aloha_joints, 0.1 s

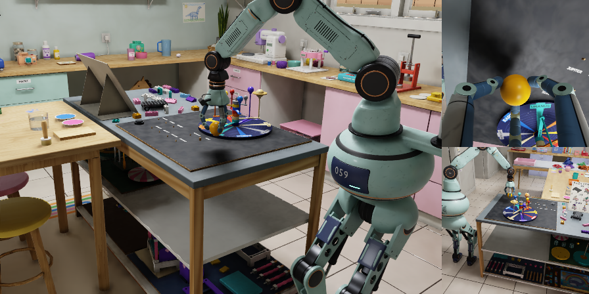R joints 63 42 92 11 43 31, 225 -492 858, -1 0 -100, -21 -98 0, 47, tips 0 -31 146, 27 16 146, -28 16 146. Torso joints 260. Base. Camera 1121 776 1331, -55 -76 -34, -81 58 2
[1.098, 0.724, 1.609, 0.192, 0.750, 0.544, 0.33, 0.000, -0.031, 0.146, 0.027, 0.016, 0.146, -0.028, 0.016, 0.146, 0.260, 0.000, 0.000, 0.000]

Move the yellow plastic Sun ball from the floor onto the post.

[1.162, 0.672, 1.568, 0.178, 0.853, 0.502, 0.23, 0.000, -0.022, 0.144, 0.016, 0.009, 0.142, -0.015, 0.009, 0.142, 0.260, 0.000, 0.000, 0.000]
